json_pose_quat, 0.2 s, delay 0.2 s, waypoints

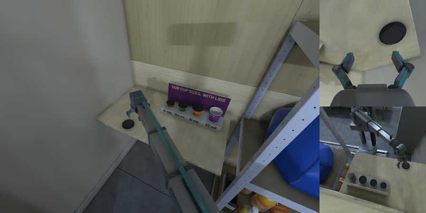R 604 684 93, 25 29 -92, -77 63 -1, 96. Camera 30 208 783, 68 34 -65, 45 -89 0
{"arm": {"position": [0.604, 0.684, 0.093], "rotation": [0.180, -0.420, 0.886, 0.081], "gripper": 0.096}}

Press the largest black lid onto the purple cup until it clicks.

{"arm": {"position": [0.556, 0.733, 0.064], "rotation": [0.176, -0.456, 0.868, 0.092]}}
